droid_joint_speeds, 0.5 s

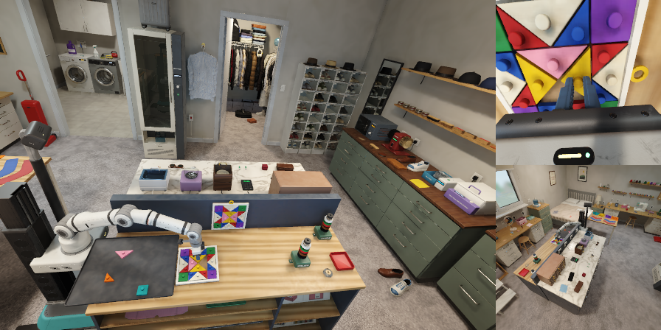R joints 15 60 41 2 73 -17, 793 -187 35, 9 0 -100, -3 100 0, 14. Torso joints 359. Base. Camera 801 -1061 1255, 20 83 -53, 98 -16 13

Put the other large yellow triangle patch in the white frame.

[0.00, 0.00, 0.01, 0.00, 0.00, 0.00, 0.76, 0.000, 0.000, 0.000, 0.000]
